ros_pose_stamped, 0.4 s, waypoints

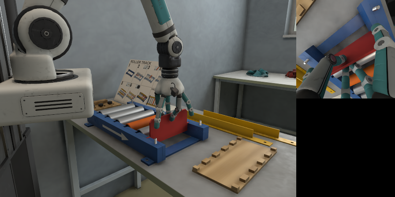R 433 127 109, 1 1 -100, -42 91 1, 5, tips 0 -10 147, 89 -29 145, 7 9 148, -6 9 147, -89 -29 145. Base. Camera 167 -577 378, 25 93 -26, 97 -26 -2
pose: {position: {x: 0.4329, y: 0.1272, z: 0.1091}, orientation: {x: -0.216, y: 0.976, z: 0.005, w: 0.006}}
gripper: {position: 0.0051}
thumb: {thumb_x: 0.0000, thumb_y: -0.0096, thumb_z: 0.1469}
index: {index_x: 0.0894, index_y: -0.0287, index_z: 0.1449}
middle: {middle_x: 0.0069, middle_y: 0.0090, middle_z: 0.1479}
ring: {ring_x: -0.0061, ring_y: 0.0087, ring_z: 0.1474}
little: {little_x: -0.0890, little_y: -0.0292, little_z: 0.1450}
base: {forward: 0.0000, left: 0.0000, turn_left: 0.000}

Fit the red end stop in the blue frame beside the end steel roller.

pose: {position: {x: 0.4337, y: 0.1270, z: 0.1259}, orientation: {x: -0.216, y: 0.976, z: 0.005, w: 0.005}}
gripper: {position: 0.0086}
thumb: {thumb_x: 0.0000, thumb_y: -0.0130, thumb_z: 0.1458}
index: {index_x: 0.0893, index_y: -0.0286, index_z: 0.1450}
middle: {middle_x: 0.0084, middle_y: 0.0117, middle_z: 0.1469}
ring: {ring_x: -0.0076, ring_y: 0.0111, ring_z: 0.1464}
little: {little_x: -0.0897, little_y: -0.0293, little_z: 0.1451}
